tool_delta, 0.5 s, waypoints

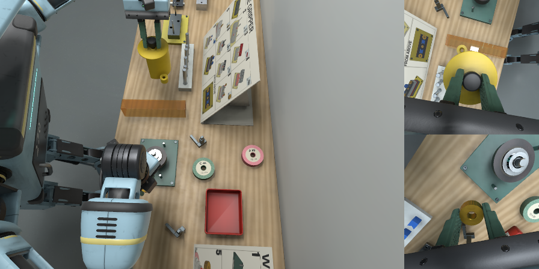R -137 658 146, 0 100 0, 57 0 82, 35. L -130 523 527, -1 94 -35, -100 0 1, 27. Camera 777, 2 91 42, 100 -3 0

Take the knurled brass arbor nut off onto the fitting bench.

R483473557501500542465 L500500499500500500473
